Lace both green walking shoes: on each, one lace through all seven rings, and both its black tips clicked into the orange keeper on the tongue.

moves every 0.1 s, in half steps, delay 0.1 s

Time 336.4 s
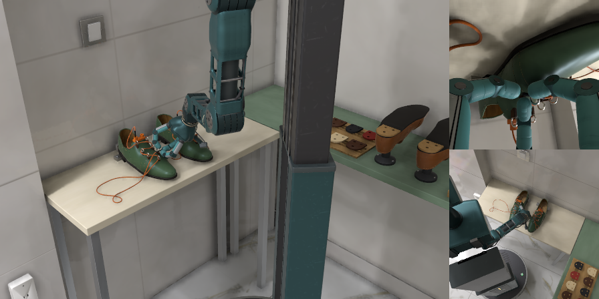C529 R444718637431572496461457418011t500487636i512507636m488507637e499652565

Rt500504500i496498500m505497500
Rt500504500i496498500m505497500
R501500502t500499500i499499499m501499499
R507502510502502499500t500502497i495497495m505497495
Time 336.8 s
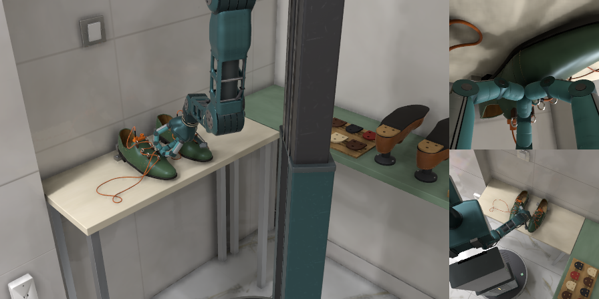C529 R444718637430572496461457418002t500491637i509505638m493504638e499652565

R510504520502504496500
R514506525504504495500t500504498i494497496m506497496
R512506523504504495500
R510504515t500503499
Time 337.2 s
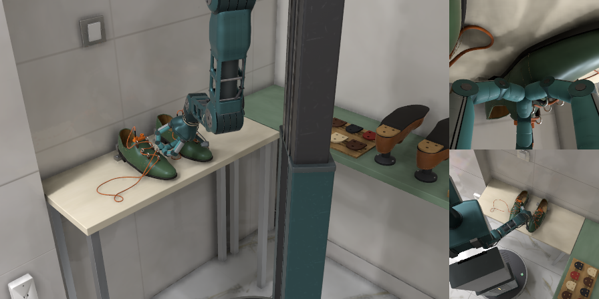C529 R445719640432573498459459418001t500492635i508505637m493504637e499652567

R503500505502502499500
R500500500
hold
hold
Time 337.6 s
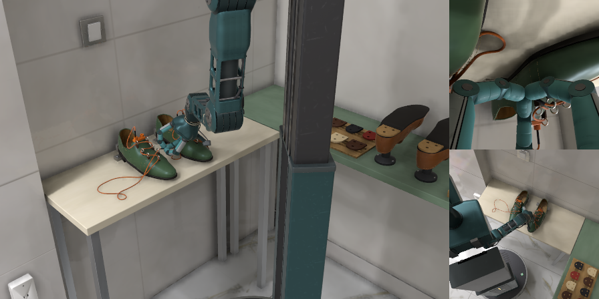C529 R446720642433574500457461418001t500492636i508505637m493504637e499651568

R502498499496508493500
R504496500491522482500
R515496493484542472500
R528496484480560465500
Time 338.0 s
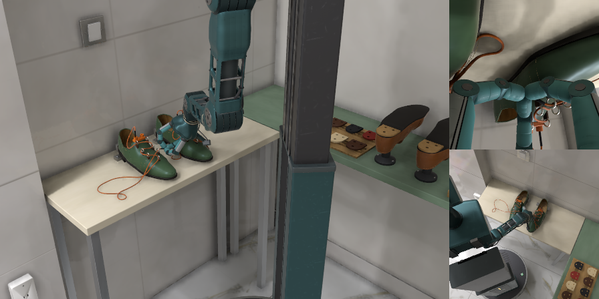C529 R447720642437577502450461423001t500492636i508505637m493504637e498651568

R546498475479572464500
R561502470482578469500
R576508467484576475500
R587514465485570484500
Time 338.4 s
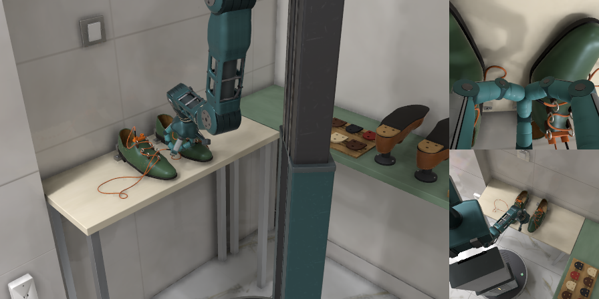C529 R456720638461591515413469461001t500492636i508505637m493504637e497652566

R591518465485564491500
R591520465485560495500
R578520469481556496500
R558520472473552499500
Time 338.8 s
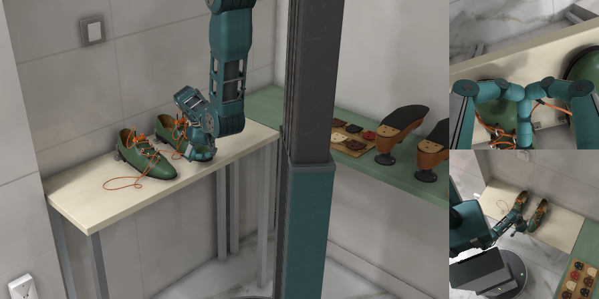C529 R475723631477595520403475508001t500492636i508505637m493504637e499652562

R509522485472542497500
R455524496477530494500
R435526506485516491500
R451528505i495497497m505497497
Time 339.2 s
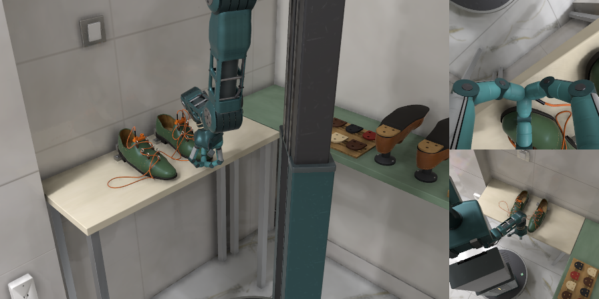C529 R478728627484598510410482540001t500492636i508505637m493504637e497651570

R476520504497500499500t500501499i498499498m502499498
R493508500t500499500i501500500m499500500
hold
Rt500498500i502501500m498501500
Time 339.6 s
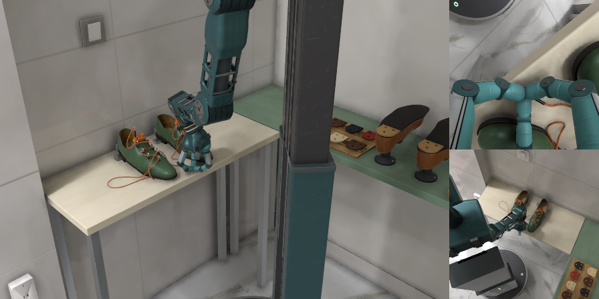C529 R472732628487599506411486543002t500492636i509505637m492504637e492649577

Rt500497500i502501500m498501500
Rt500496500i504502500m495503500
Rt500496500
Rm497502499
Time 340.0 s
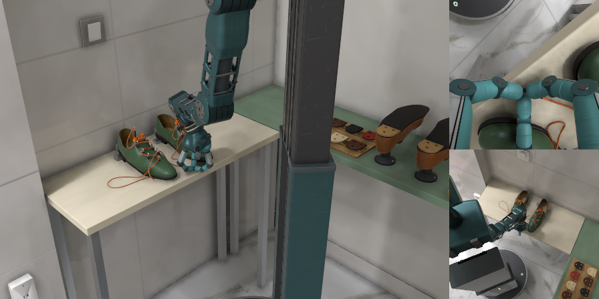C529 R472732628487599507411485543008t500488636i511506637m490506637e492649577

Ri501500499
hold
hold
hold
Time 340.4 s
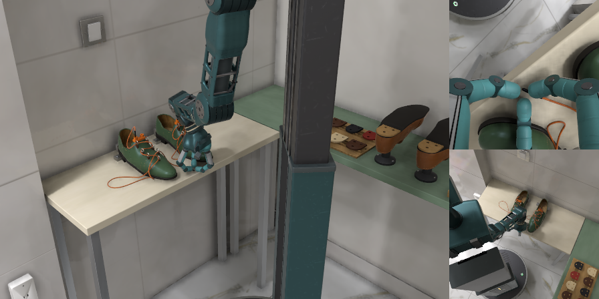C529 R472731628487599507411485543013t500486636i513507636m487508636e492649577

R497486502499494498500
R492474503501480497500
R484478508502444492500
R478490510501410487500
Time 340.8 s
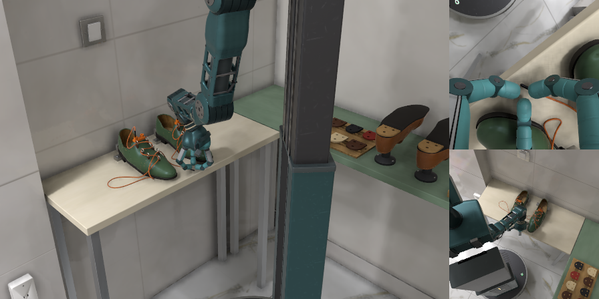C529 R471729629487599506409486538013t500486636i513507636m487508636e492649576

R471492514501392483500
R470492512501390483500
R476496511500410486500
R485502507501438490500
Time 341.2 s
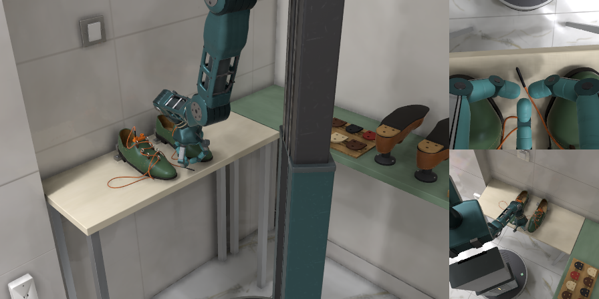C529 R466727631496600500405496470013t500486636i513507636m487508636e489649575

R492502503502468496500
hold
hold
hold
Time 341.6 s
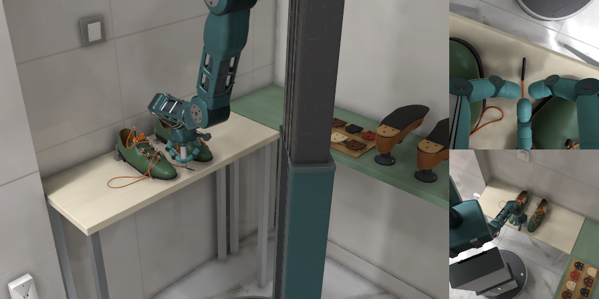C529 R464727632500600500417500444013t500486636i513507636m487508636e489650573

R503510501498506501500
R506518501498512501500
R506522501500512500500
R503522501500508500500
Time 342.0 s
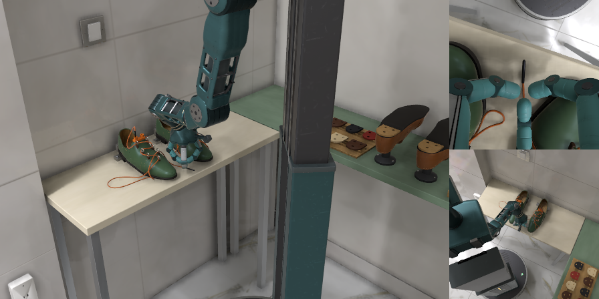C529 R465729632500600500415500447013t500486636i513507636m487508636e488649574

R500522500500504500500
R500518500
hold
Rm500500502
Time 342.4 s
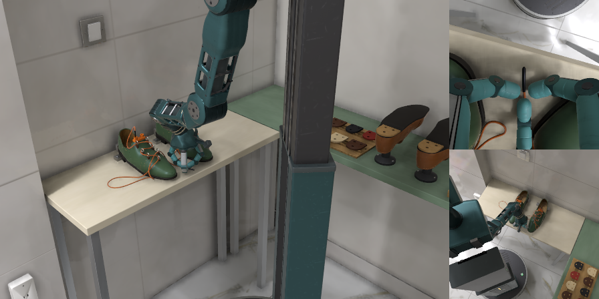C529 R465733632500600500413500450013t500486636i513507636m487507635e487648576

Rt500502500i498499500m500500502
Rt500504501i496498501m502499502
Rt500504501m503498502
Rt500504500i496498500
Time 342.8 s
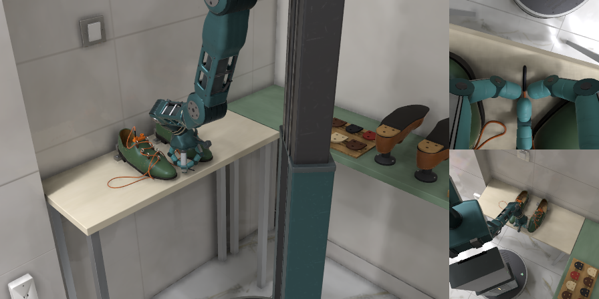C529 R465733632500600500413500450009t500488636i511506636m489507635e487648576

Rt500505500i495497500m503498501
Rt500505500m503498501
Rt500505500i495497500m503498501
R503494498t500506499i495497499m499500501
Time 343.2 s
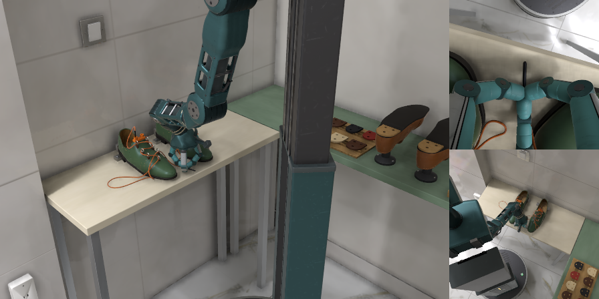C529 R465733632500600500413500450000t500492637i507504637m492505636e487648576

R503482498t500503498i497498497m501499499
R500472500t500506495i493496494m505497496
R499468498t500508494i491495492m508495495
R501478497t500506496i493496495m505497497
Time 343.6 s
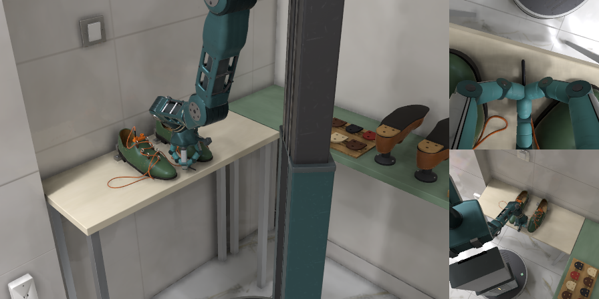C529 R465730632500600500413500450000t500493638i507504638m492504636e488649575

hold
hold
hold
hold
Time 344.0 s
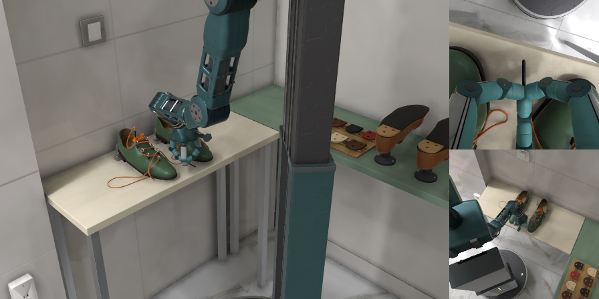C529 R465727632500600500413500450000t500493638i507504638m493504636e489649574

hold
hold
R492486503502510506500
R483472504504522514500
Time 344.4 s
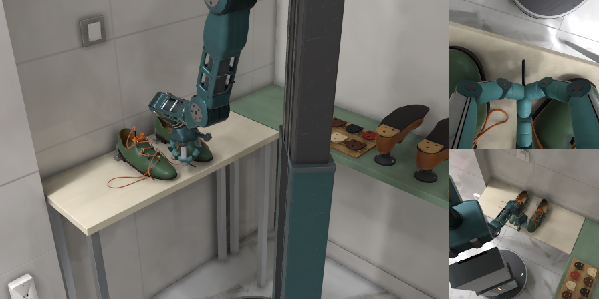C529 R465727632500600500413500451000t500493638i507504638m493504636e489649574

R469460508508544528500
R458456508511564538500
R450454511510574546500
R445454511509576547500
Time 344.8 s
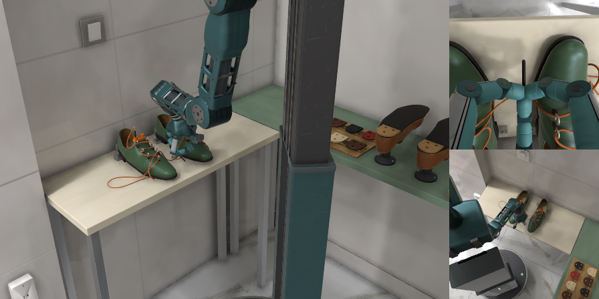C529 R457718634480597510403482483000t500493638i507504638m493504636e490650573

R444456513509578547500t500507495i492496494m506497496
R441460512510578548500
R439466513513576549500
R442474516512572547500t500508494i491495493m507496495
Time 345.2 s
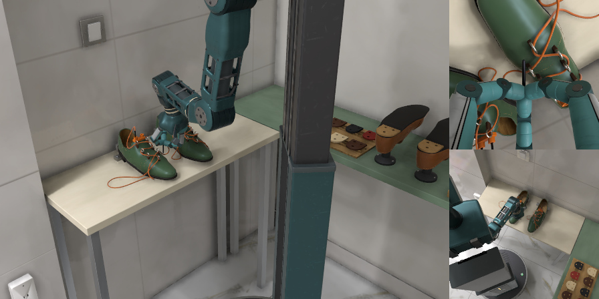C529 R445709637460585534419450531000t500493638i507504638m493504636e492650570

R450490515511554538500
R463504512507534526500t500509494i490494492m508495494
R480506506503516512500t500509493i489494491m509495493
R493502504
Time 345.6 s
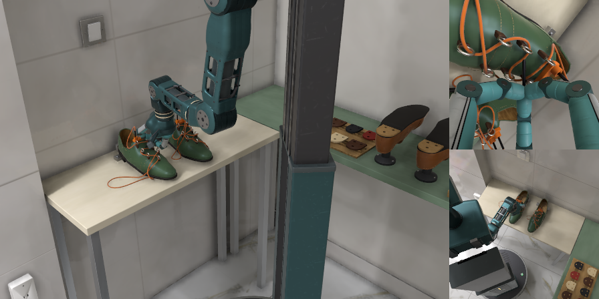C529 R435707640457573553447432550000t500493638i507504638m493504636e493651567

hold
hold
hold
R496504493502500499500
R492508488503500498500
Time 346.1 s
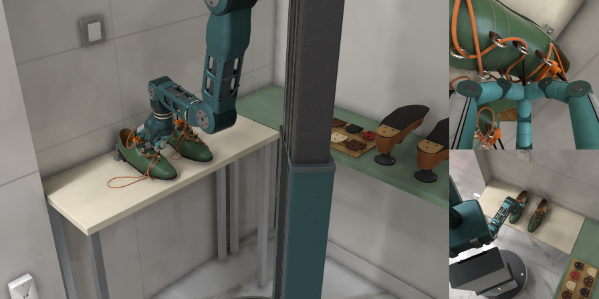C529 R435707640457572553448431551000t500493638i507504638m493504636e493651568

R491512482
R490514480502500499500
R489516479
R488514482
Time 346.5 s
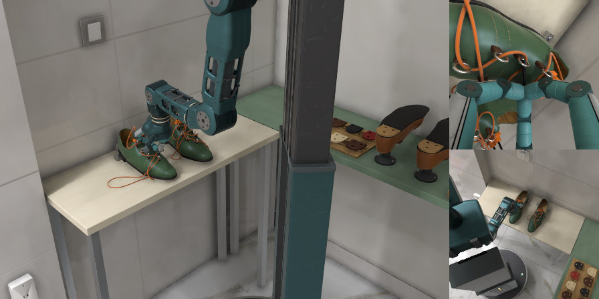C529 R433710637457572555447431549000t500493638i507504638m493504636e493651566

R492510488
R497504495
hold
hold
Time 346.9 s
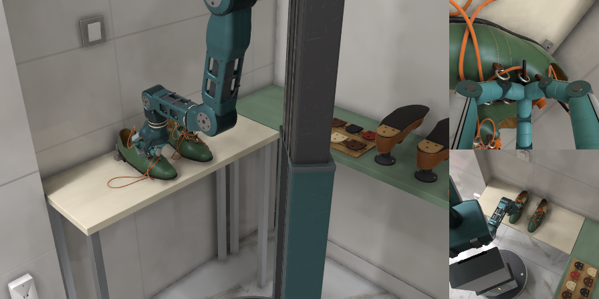C529 R432712635458572555447431549000t500493638i507504638m493504636e493651565

hold
R501498502t500505494i493496493m506497495
Rt500498497i500500496m499500498
R500496500t500493499i505503498m495503500
R506490494t500492499i506504499m494503501
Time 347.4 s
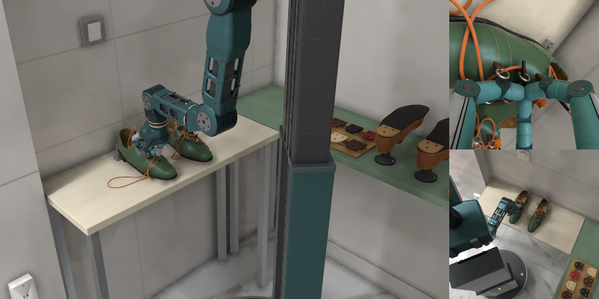C529 R432712635457572555447431549000t500492636i507504636m493504635e493651565

R511482488i505503501
R514476484t500498500
R514476484
R510486489
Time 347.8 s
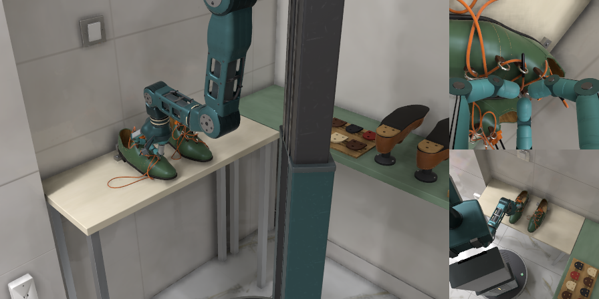C529 R434708633457572555447431549013t500485636i513507636m488507636e495652563

hold
hold
hold
hold
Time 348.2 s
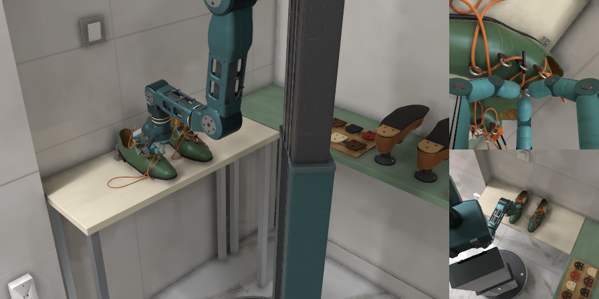C529 R435706632457572555447431549013t500485636i513507636m487507637e497652562

hold
hold
hold
hold
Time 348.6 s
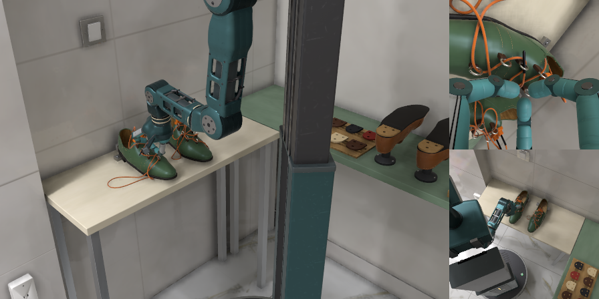C529 R435706632457572555447431549013t500485636i513507636m487507637e497652562

hold
hold
R496500493497514495500t500499500i501501500m499501500
R491500487493532490500
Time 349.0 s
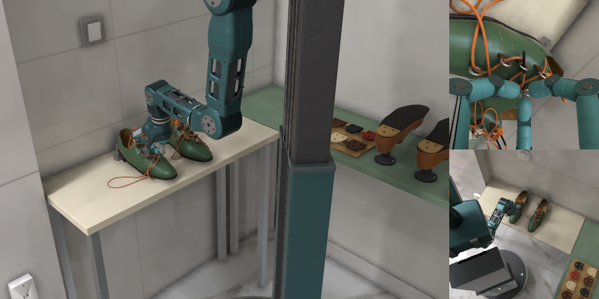C529 R435707632458572555447431550013t500485636i513507637m487507637e497652562

R480506484489554486500
R476516485487570484500
R471520485492578484500
R474522486500580486500
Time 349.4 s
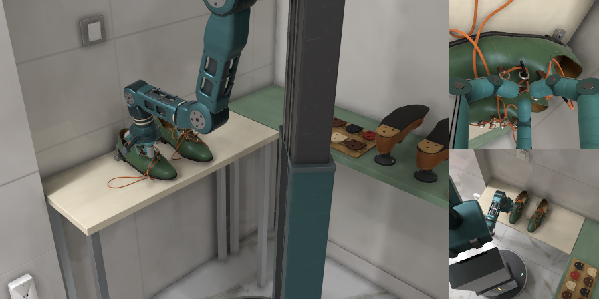C529 R432709629489579560466440572016t500484636i514508637m486508637e488650567

R476524485510582489500
R476528485518580495500
R482530490524568501500
R489528502527552504500
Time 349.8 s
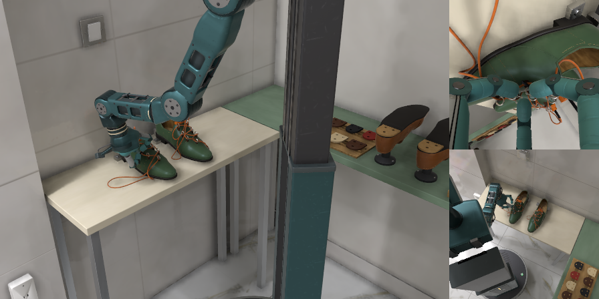C529 R428714626529573562505434575016t500484636i514508637m486508637e470644573

R501522513518530502500
R509512518
R510506512
Rt500503500i497499500m503499500
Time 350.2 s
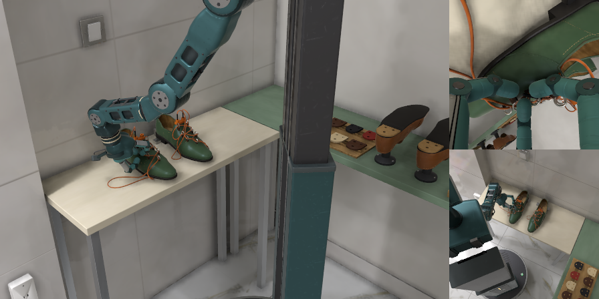C529 R428717628540566563518427565016t500484636i514508637m486508637e462639576

Rt500505500i496497500m504497500
Rt500505500
Rt500505500i495497500m505497500
Rt500505500i495497500m505497500
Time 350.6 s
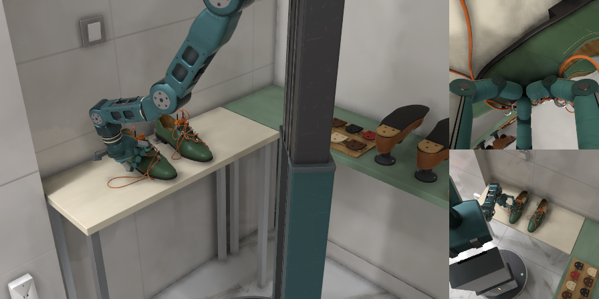C529 R428718629539567563518427566006t500489636i510506637m490506637e463640576

Rt500505500i495497500m505497500
Rt500503498i496498497m504498497
Rt500505497i494496495m506496495
Rm507496495
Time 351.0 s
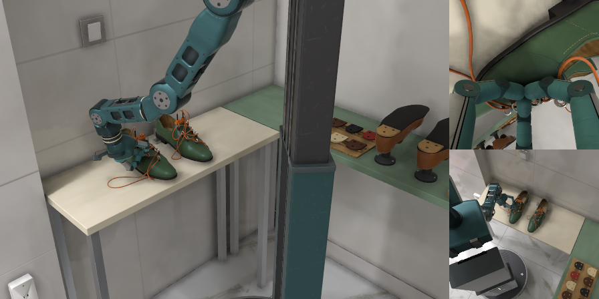C529 R428717628539567563518427566001t500492637i508505638m492504638e463640576

R496506493495502503500
R492512484490502507500
R490514480487502506500
R490514480487502506500
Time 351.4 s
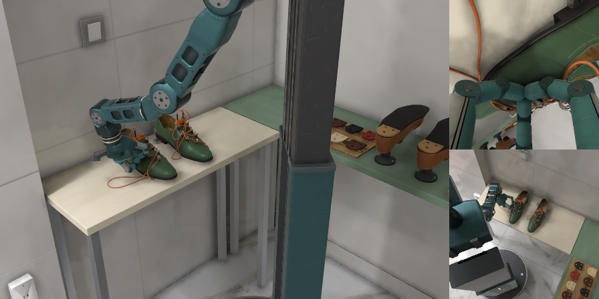C529 R427719626538570560521430569000t500492637i508504637m493504638e463640576

R492508488
hold
hold
hold
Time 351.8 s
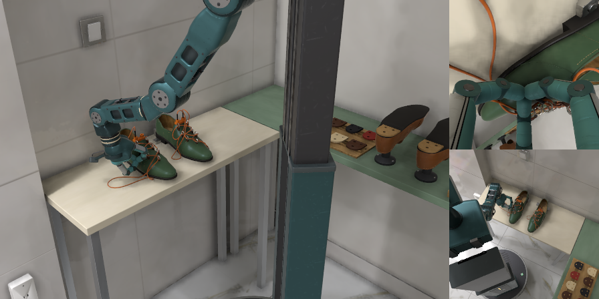C529 R426721624537574556523434572000t500492637i508504637m492504638e462639577

R495508484497500502500
R487514468493502504500
R481516453491504508500
R477514443489504512500
